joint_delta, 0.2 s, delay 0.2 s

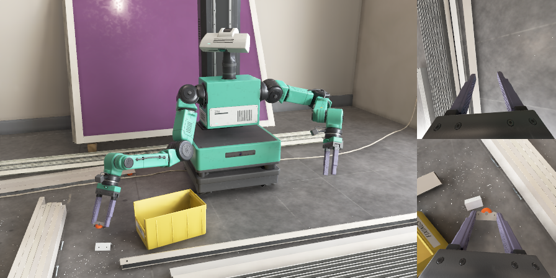R joints 29 10 55 79 -7 -73 158, 407 -606 69, 42 -32 -85, -60 -80 0, 47. L joints -17 77 8 127 75 -62 120, 457 295 177, 40 -26 -88, -91 0 -41, 50. Torso joints 20. Camera 1699 -517 791, -92 23 -31, 25 97 -2

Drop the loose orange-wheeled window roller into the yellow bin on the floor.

R520503493541487444499490 L499499501500500500500500
